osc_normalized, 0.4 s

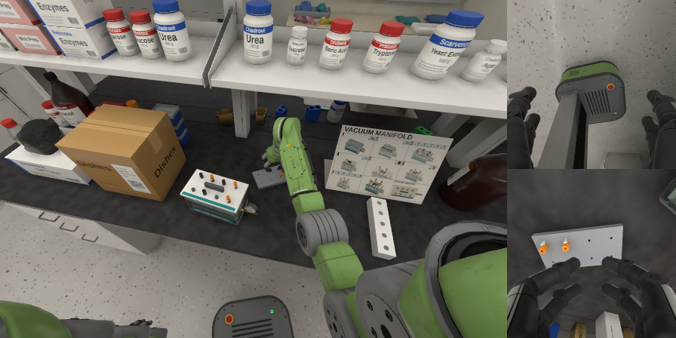R 620 -170 1045, 26 3 -97, -10 100 1, 25, tips 18 -20 147, 18 20 147, -18 20 147, -18 -20 147. L 98 436 694, -7 -28 -96, 97 -26 0, 126, tips 18 74 147, 18 -74 147, -18 -74 147, -18 74 147. Base. Head -8 51. Camera 107 -9 1684, 62 -9 -78, -14 -99 0

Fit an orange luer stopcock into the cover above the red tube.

[0.210, -0.457, -0.311, -0.017, 0.008, 0.617, 0.60, 0.000, 0.000, 0.000, 0.000, 0.000, 0.000, 0.000, 0.000, 0.000, 0.000, 0.000, 0.000, 0.000, 0.000, 0.000, 0.000, 0.000, 0.000, -1.00, 0.000, 0.000, 0.000, 0.000, 0.000, 0.000, 0.000, 0.000, 0.000, 0.000, 0.000, 0.000, 0.000, 0.000, 0.000, 0.000, 0.000]
